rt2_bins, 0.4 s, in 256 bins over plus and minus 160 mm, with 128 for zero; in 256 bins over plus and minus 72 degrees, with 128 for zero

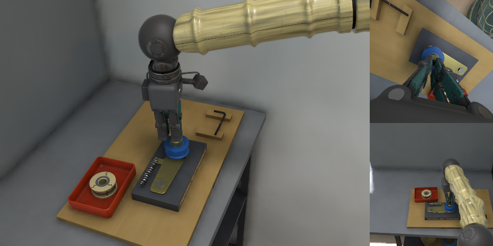R 771 226 112, 0 0 -100, -92 39 0, 8. Camera 142 322 660, 75 -16 -64, -24 -97 -5

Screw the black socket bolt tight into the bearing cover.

0 133 122 128 128 128 44 255
